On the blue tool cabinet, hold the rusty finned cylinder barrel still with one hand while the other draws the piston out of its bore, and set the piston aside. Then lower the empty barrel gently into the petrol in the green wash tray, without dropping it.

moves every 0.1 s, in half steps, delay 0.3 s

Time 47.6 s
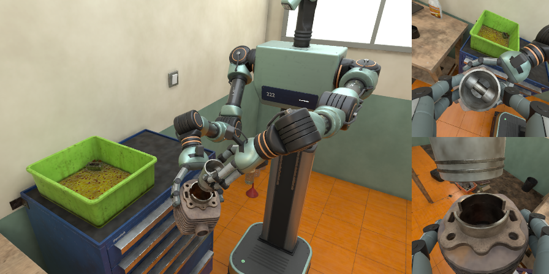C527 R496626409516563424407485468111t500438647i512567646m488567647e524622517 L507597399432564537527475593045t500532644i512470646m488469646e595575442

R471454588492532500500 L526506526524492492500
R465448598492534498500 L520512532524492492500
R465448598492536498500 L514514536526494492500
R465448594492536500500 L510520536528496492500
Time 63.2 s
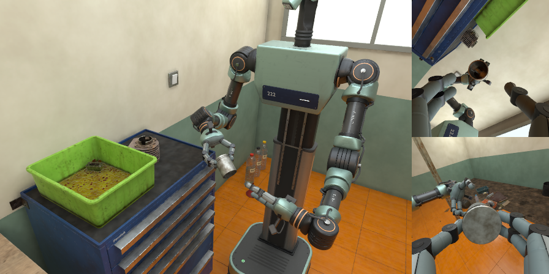C527 R515632468534534412406515470044t500470644i512532646m488530646e524641588 L540641436427489568459427445074t500546646i512455646m488455647e622631464

R449520562530466538500 L502498502
R451520566530466536500
R447518572532466536500
R443512574532466536500
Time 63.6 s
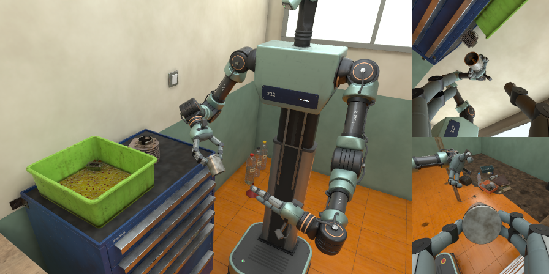C527 R504636479538560430413497450044t500470644i512532646m488530646e499630592 L543641434427490568459427445074t500546646i512455646m488455647e623630462

R437506579532464536500
R437506581532464534500
R437512585532466530500
R443520580530468526500
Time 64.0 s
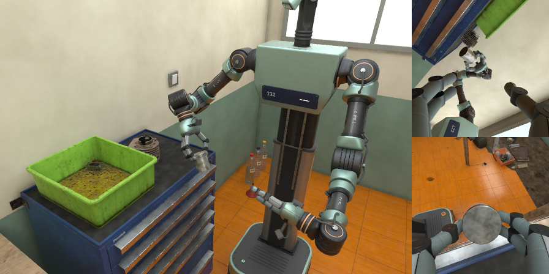C527 R493641493534582453429490430044t500470644i512532646m488530646e490622593 L543641433427489568459427445074t500546646i512455646m488455647e623630462

R453528572526474522500
R468526554520482516500
R480518536514488510500
R492508518508494506500
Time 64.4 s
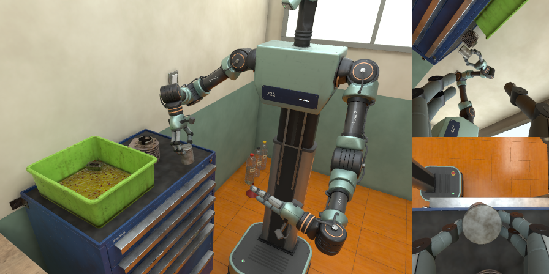C527 R478644511522596481452494412044t500470644i512532646m488530646e483613596 L543641434427490568459427445074t500546646i512455646m488455647e623630462

R500502508
hold
hold
hold
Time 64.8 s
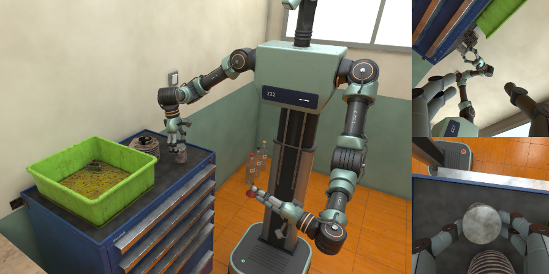C527 R472649520515599494461500408044t500470644i512532646m488530646e483612598 L543641434427490568459427445074t500546646i512455646m488455647e623630462

hold
hold
L502498502
hold
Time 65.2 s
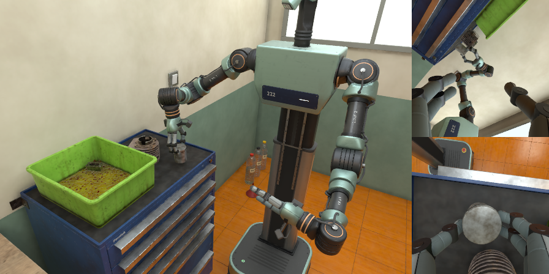C527 R472649520515599495461501408044t500470644i512532646m488530646e483612598 L543641434427490568459427445074t500546646i512455646m488455647e623630462

L502498502
hold
hold
R502502502
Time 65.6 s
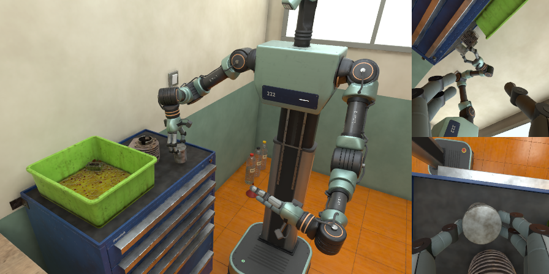C527 R472649520515599494461501408044t500470644i512532646m488530646e483612598 L542641434427490568459427445074t500546646i512455646m488455647e623630462

R502512502
R502522502
R504528502
R504524502
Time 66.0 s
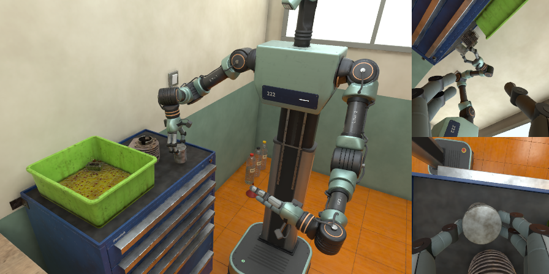C527 R472650520515599494461500408044t500470644i512532646m488530646e483613598 L542641434427490568459427445074t500546646i512455646m488455647e623630462

R502518502
R502510500
R502506502
hold
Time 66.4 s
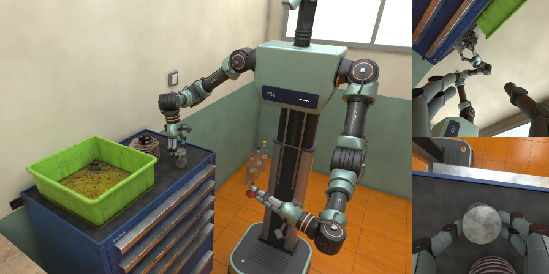C527 R472656520515599494461501408044t500470644i512532646m488530646e486616598 L542641434427490568459427445074t500546646i512455646m488455647e623630462

hold
R502508500t500536486i500468489m500470490
Rt500513497i500488498m500489498
Rt500499500i500501500m500501500
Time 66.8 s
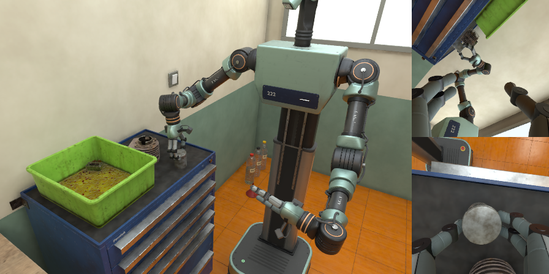C527 R472656520514599494461500408044t500469644i512532646m488530646e487617598 L543641434427489568459427445074t500546646i512455646m488455647e623629462

Rt500499499i500502500m500502500
Rt500499499i500504500m500504500
Rt500498500i500504500m500504500
Rt500488501i500512500m500513500
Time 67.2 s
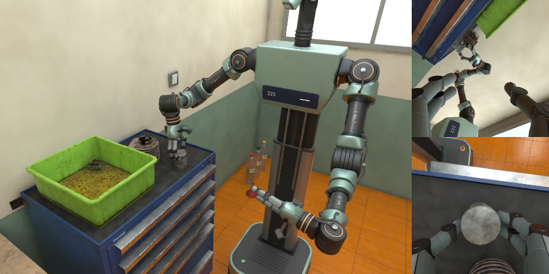C527 R472657520514599494461500408047t500467645i512532646m488530646e487617598 L543641434427489568459427445074t500546646i512455646m488455647e623629462

Rt500487501i500510500
Rt500492501m500508501
hold
hold
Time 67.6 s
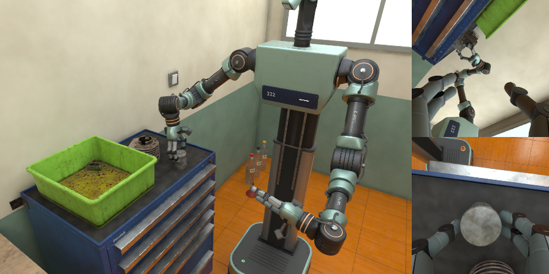C527 R472658520515599494461500408058t500462645i512538646m488537646e488618597 L542641434427490568459427445074t500546646i512455646m488455647e623630462

hold
hold
hold
R502496502
